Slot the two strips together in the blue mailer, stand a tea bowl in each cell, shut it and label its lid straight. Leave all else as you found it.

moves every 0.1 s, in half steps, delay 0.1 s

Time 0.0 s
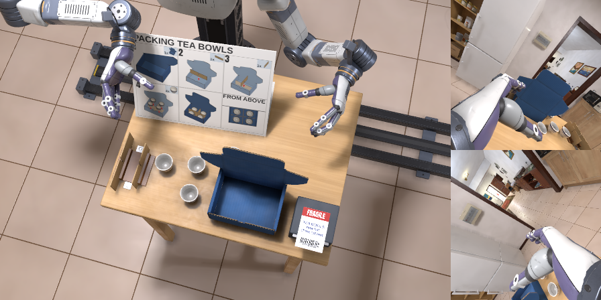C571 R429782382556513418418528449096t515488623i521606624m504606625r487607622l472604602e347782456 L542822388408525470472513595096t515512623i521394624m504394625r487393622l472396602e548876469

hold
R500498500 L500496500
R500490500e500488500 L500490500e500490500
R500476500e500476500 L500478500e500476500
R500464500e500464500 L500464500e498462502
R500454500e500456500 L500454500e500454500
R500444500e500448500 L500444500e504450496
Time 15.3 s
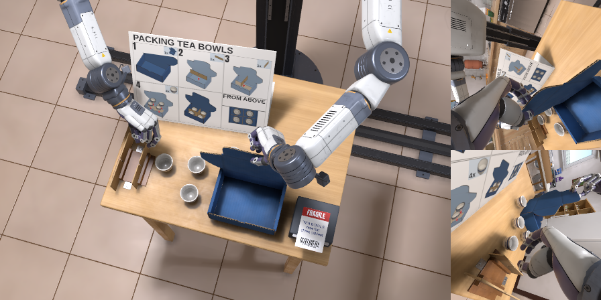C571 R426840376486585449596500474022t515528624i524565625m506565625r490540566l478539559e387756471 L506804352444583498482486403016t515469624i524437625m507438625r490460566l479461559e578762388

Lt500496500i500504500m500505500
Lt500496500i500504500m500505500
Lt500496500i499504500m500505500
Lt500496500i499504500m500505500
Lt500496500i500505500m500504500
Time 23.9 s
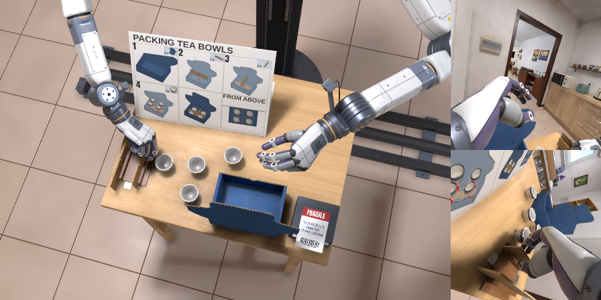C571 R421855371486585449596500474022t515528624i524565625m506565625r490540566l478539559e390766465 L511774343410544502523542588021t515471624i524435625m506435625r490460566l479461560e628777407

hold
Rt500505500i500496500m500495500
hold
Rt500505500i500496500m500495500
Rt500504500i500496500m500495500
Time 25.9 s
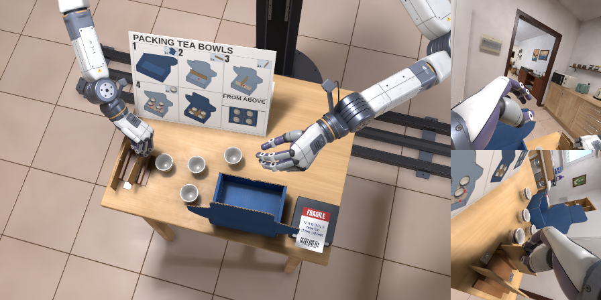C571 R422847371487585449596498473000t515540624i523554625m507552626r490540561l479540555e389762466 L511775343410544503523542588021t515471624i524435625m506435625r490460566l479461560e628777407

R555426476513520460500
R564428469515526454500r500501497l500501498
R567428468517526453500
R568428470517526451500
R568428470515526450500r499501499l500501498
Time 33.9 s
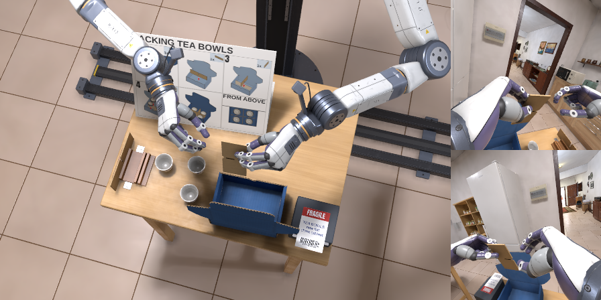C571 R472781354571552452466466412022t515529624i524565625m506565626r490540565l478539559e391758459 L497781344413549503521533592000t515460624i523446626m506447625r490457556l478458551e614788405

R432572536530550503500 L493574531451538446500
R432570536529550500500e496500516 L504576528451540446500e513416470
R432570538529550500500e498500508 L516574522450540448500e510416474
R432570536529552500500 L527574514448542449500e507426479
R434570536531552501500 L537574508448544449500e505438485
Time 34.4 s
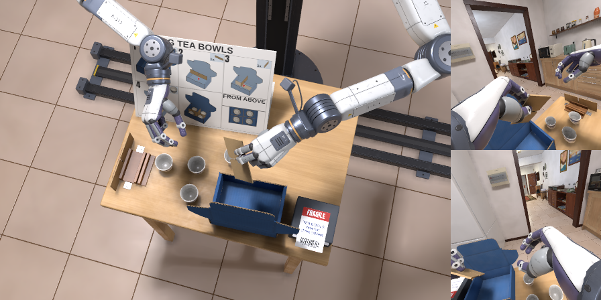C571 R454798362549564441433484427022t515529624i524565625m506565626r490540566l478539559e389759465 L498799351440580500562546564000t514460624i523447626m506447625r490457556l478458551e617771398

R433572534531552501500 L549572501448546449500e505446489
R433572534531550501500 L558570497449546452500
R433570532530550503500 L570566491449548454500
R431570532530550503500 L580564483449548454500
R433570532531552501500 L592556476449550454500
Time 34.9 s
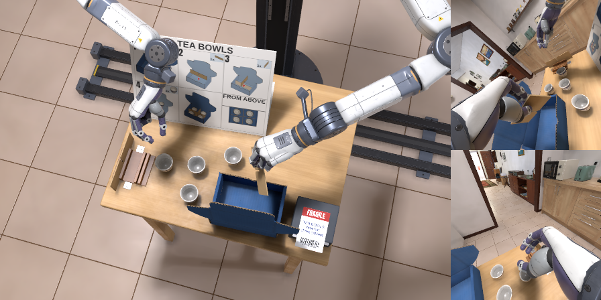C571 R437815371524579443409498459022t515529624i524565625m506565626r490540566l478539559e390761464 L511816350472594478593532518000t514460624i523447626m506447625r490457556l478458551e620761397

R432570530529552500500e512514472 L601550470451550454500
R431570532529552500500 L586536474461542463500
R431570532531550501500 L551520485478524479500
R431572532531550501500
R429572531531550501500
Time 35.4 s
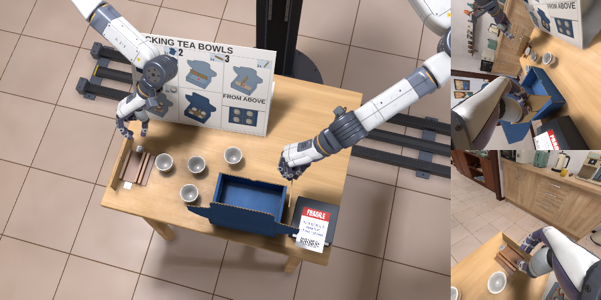C571 R420832379503591458400503500022t515529624i524565625m506565626r490540566l478539559e392765459 L531826344489588453598501478000t514460624i523447626m506447625r490457556l478458551e626761400

R441558526524542501500
R468532513514524501500 L498500500
hold
hold
hold
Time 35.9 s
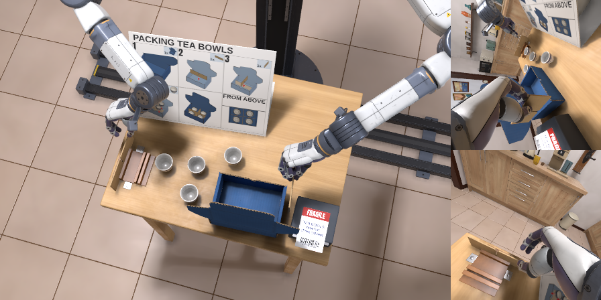C571 R409843384493596474404500527022t515529624i524565625m506565626r490540566l478539559e395770455 L531827344489588453598500478000t514460624i523447626m506447625r490457556l478458551e626761400

R501530494
R501558486500502500500
R502566484e520526476
R499546485
R499526494
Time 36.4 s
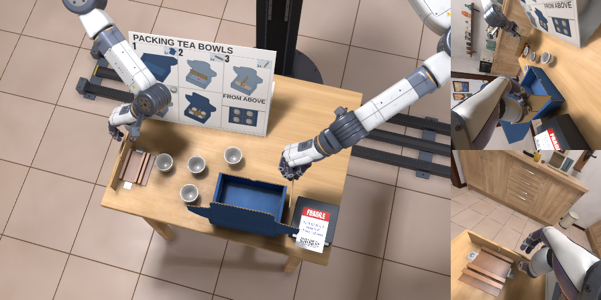C571 R409851382493596474404500527022t515529624i524565625m506565626r490540566l478539559e397773452 L531826344489588453598500478000t514460624i523447626m506447625r490457556l478458551e626761400

hold
hold
hold
hold
Rt500504500i500496500m500494499
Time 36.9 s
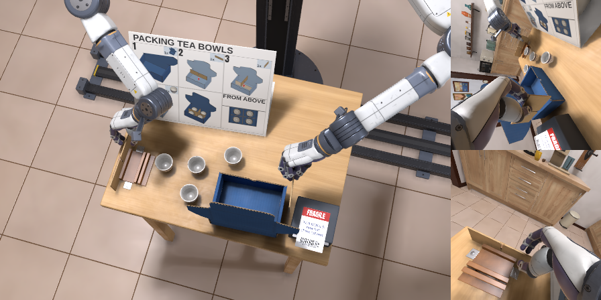C571 R409854382493596474404500527022t515529624i524565625m506565626r490540566l478539559e398774451 L531826344489588453598500478000t514460624i523447626m506447625r490457556l478458551e625761400

hold
Rt499504500i499496500m500495500
Rt499504500i499495500m500496500
Rt500504500m500496500
Rt500504500i500495500m500495500
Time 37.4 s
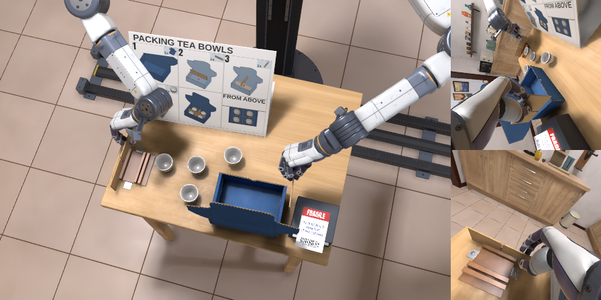C571 R409854382493596474404500527010t515534624i523559625m506558625r490540566l478539559e398774451 L531826344489588453598500478000t514460624i523447626m506447625r490457556l478458551e625761400

Rt500504500i500495500m500496500
Rt500504500i500495500m500495500
Rt500504500i500495500m501500500
Rt500501500i500498500m500499500
Rt500505498i499498499m500497498r500500499
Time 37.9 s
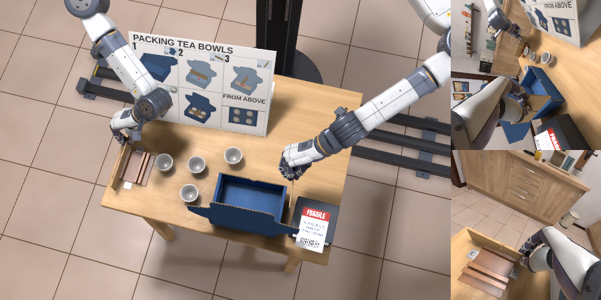C571 R409854382493596474404500527001t515538625i524553626m507554626r490540566l478539559e398774451 L531826344489588453598500478000t514460624i523447626m506447625r490457556l478458551e625761400

Rt501510496i499496497m499494497r500500497l501501498
Rt501513495i499494497m499493496
Rr500500497l501501497
Rr500500497
Ri498494498m500494497l500500498
Rr500500497l500500498
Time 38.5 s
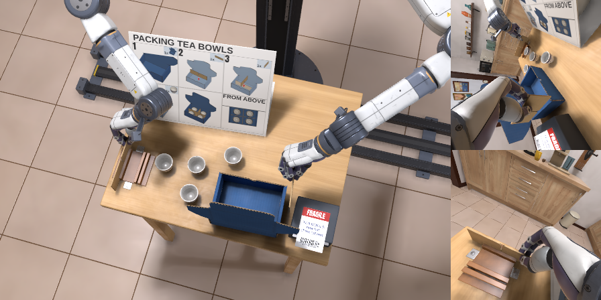C571 R409854382493596474404500527000t515540624i524553625m506553625r490541561l479540556e398774451 L531826344489588453598500478000t514460624i523447626m506447625r490457556l478458551e626761400

Rl500500498
hold
R500496500r500501497l500501498
R500472500
R500444500
R500424500r499501499l500501498
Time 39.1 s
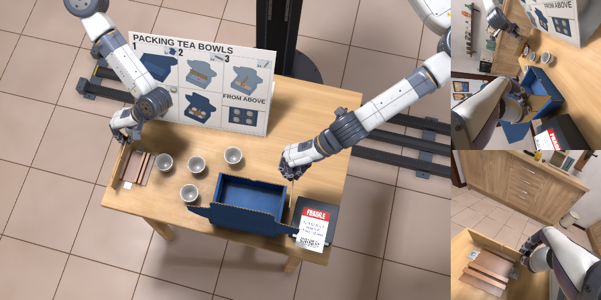C571 R409849381493596473404500527000t515540624i523553625m506553625r490541557l478541552e397773452 L531827344489588453598500478000t514460624i523447626m506447625r490457556l478458551e626761400

R504424499500496500500
R527434488500480500500
R555450476500462500500r500501499e498478489
R580460465500448500500
R591464459500442500500
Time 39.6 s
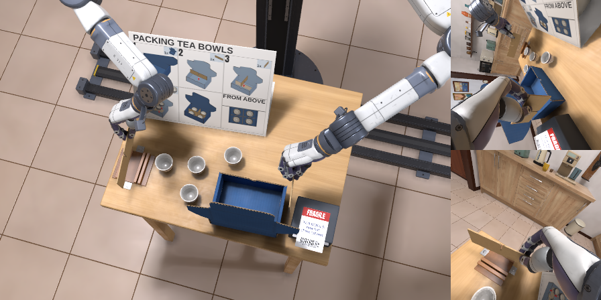C571 R418835378498596473400500507000t515540624i523553625m506553625r490543556l478542551e395767451 L531826344489588453598500478000t514460624i523447626m506447625r490457556l478458551e626761400

R596466458500438500500
R596470458500438500500
R597478452500442500500e516494465
R598486446498446500500e525496454
R604496438498450500500e536502442
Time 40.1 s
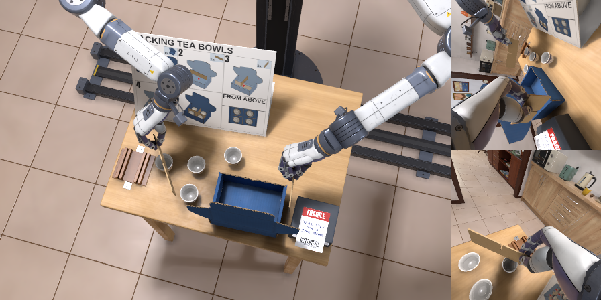C571 R439829369510596475407500464000t515540624i523553625m506553625r490543556l478542551e398766446 L531826344489588453598500478000t514460624i523447626m506447625r490457556l478458551e626761400

R607506434500452498500e542508440
R608510430500454498500e551512436
R608510430500456500500e555512437
R608510430498456500500e559512440
R609510428498456500500e563510440
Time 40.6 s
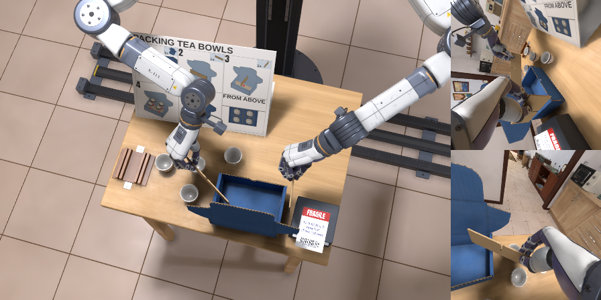C571 R465830353519596480427500431000t515540624i523553625m506553625r490543556l478542551e408768432 L531826344489588453598500478000t514460624i523447626m506447625r490457556l478458551e626761400

R606510430498456500500e564506443
R601510433500460500500e565504447
R570506454500472498500
hold
hold
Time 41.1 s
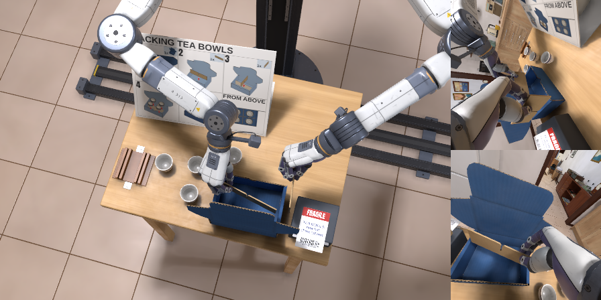C571 R487832339524596487452501412000t515540624i523553625m506553625r490543556l478542551e423769419 L531827344489588453598500478000t514460624i523447626m506447625r490457556l478458551e626761400

hold
hold
R500500500498500500500
R500506498
R498530500496502501500
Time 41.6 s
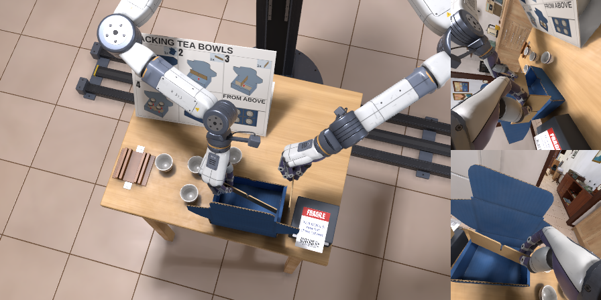C571 R487832339525596486452500412000t515540624i523553625m506553625r490543556l478542551e423770419 L531827344489588453598500478000t514460624i523447626m506447625r490457556l478458551e626761400

R496558499494502501500
R498570502494502501500
R498564500494502501500e513532505 L494502499500502500500
R500556500e514524501 L465512490500512502500
R500548500 L430522482501524504500
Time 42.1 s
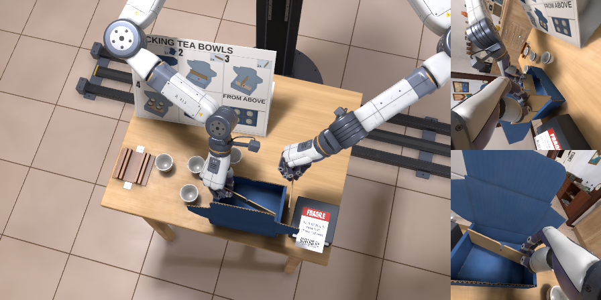C571 R486846339524596482451496413000t515540624i523553625m506553625r490543556l478542551e426777420 L529827344488587453597500476000t514460624i523447626m506447625r490457556l478458551e624762399

R500532500 L406530479503532505500
L399528475503534505500
L401528477503534505500e388548477
L408526479503532505500e385538482
L440518486501522504500
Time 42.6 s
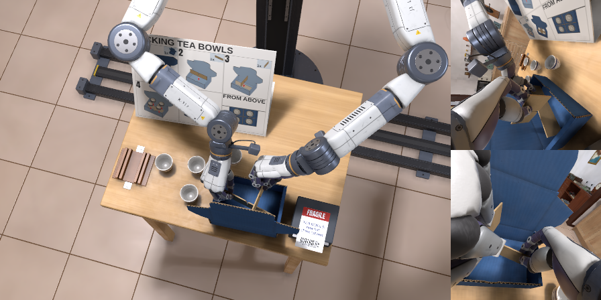C571 R486850339524595482450496413000t515540624i523553625m506553625r490543556l478542551e427779420 L506834338473588461587505451000t514460624i523447626m506447625r490457556l478458551e599774393

L473508494
hold
Lt501490497i499505498m500507497
hold
hold
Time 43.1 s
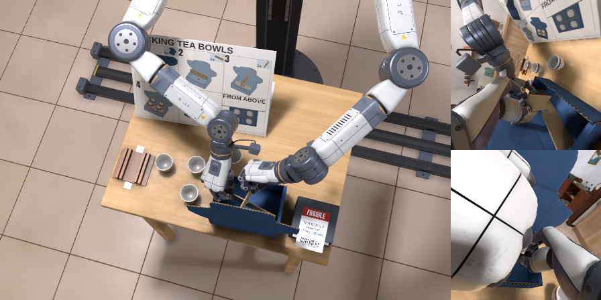C571 R487850339524595482450496413000t515540624i523553625m506553625r490543556l478542551e427779420 L503835338470588462585506447000t515461624i523447626m507447625r490457556l478458551e595775393

hold
R496500499
R498500500
hold
hold
hold
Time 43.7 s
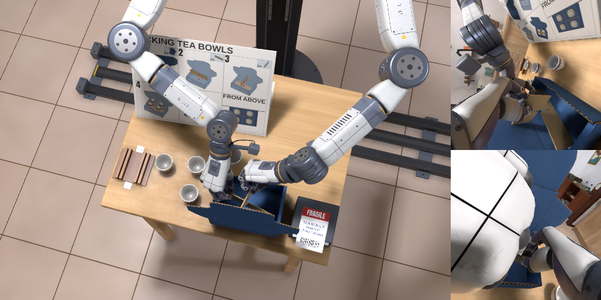C571 R486850339524595482450496413000t515540624i523553625m506553625r490543556l478542551e427779421 L502835338470588462585506447000t515461624i523447626m507447625r490457556l478458551e595775393

R500506500 L500508498
R500512498 L500516498500502498500
R500516498 L500528498
R500518500 L500536500500502500500
R502518500 L500542500
R502516500498500500500 L500540500
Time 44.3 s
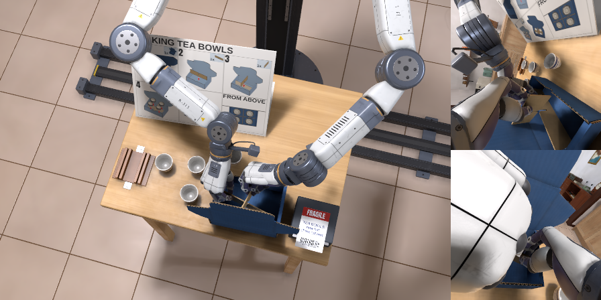C571 R486852338524595482450496413000t515540624i523553625m506553625r490543556l478542551e427780421 L502839337470588463584506447000t515461624i523447626m507447625r490457556l478458551e593778393

R500510500 L500538500
L500532502
L500528500
L500522500
L500520500
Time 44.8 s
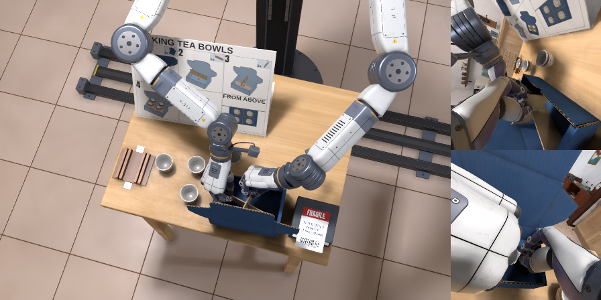C571 R486855338524595481450495413000t515540624i523553625m506553625r490543556l478542551e428782421 L502848337470588463584506446000t515461624i523447626m507447625r490457556l478458551e590783395

L500522500
L500524500
Rt502511496i499493497m500495498 L500526500e487506501
L500528500
L500528500
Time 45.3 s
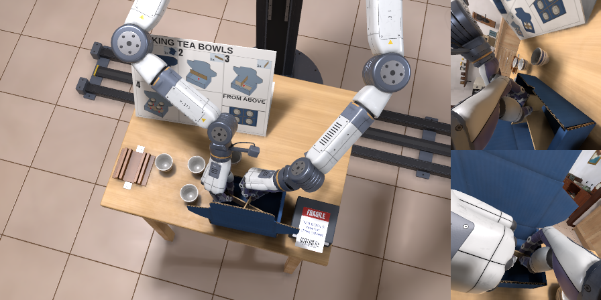C571 R486855339524595481450495413000t515540624i524553625m506553625r490543556l478542551e428782421 L502853337470588463584506446000t515461624i523447626m507447625r490457556l478458551e587785396

L500518500
hold
Lt502489496
hold
hold
